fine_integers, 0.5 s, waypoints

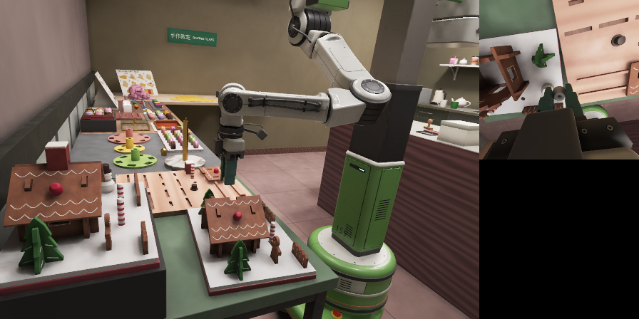R 644 166 94, 0 0 -100, -3 -100 0, 25. Base. Camera 927 888 404, -38 -87 -31, -92 38 7
64410,16620,9436,-31402,426,-63,2451,0,0,0

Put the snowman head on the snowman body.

61654,20240,9598,-30873,5845,54,2299,2,1,1
